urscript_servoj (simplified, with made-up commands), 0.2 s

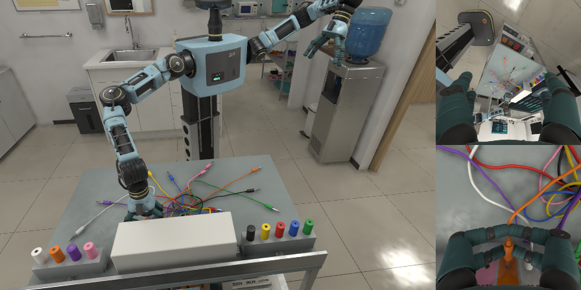R joints 27 77 -44 74 82 -69 -68, 418 -565 44, 4 -1 -100, 49 87 1, 0, tips 19 -4 106, 19 5 107, -19 11 107, -19 -11 107. L joints 147 51 -124 87 -37 93 31, 452 226 466, -1 -40 -91, 100 -3 0, 112, tips 19 66 131, 19 -66 131, -19 -66 131, -19 66 131. Torso joints 787. Base. Camera 991 -684 734, -66 49 -57, 60 80 -1
right: servoj([0.4763, 1.3463, -0.7646, 1.2989, 1.4362, -1.2115, -1.1804])
right: rq_move(255)
right: set_thumb([0.019, -0.004, 0.106])
right: set_index([0.019, 0.005, 0.107])
right: set_middle([-0.019, 0.011, 0.107])
right: set_ring([-0.019, -0.011, 0.107])
left: servoj([2.5618, 0.8980, -2.1699, 1.5125, -0.6496, 1.6285, 0.5371])
left: rq_move(0)
left: set_thumb([0.019, 0.066, 0.131])
left: set_index([0.019, -0.066, 0.131])
left: set_middle([-0.019, -0.066, 0.131])
left: set_ring([-0.019, 0.066, 0.131])
set_torso([0.787])
set_base([0.000, 0.000, 0.0000])

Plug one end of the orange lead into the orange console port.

right: servoj([0.4803, 1.3416, -0.7639, 1.2938, 1.4309, -1.2141, -1.1823])
right: set_thumb([0.019, 0.010, 0.092])
right: set_index([0.019, -0.016, 0.084])
right: set_middle([-0.019, -0.011, 0.083])
right: set_ring([-0.019, 0.011, 0.083])
set_base([0.000, 0.000, 0.0001])
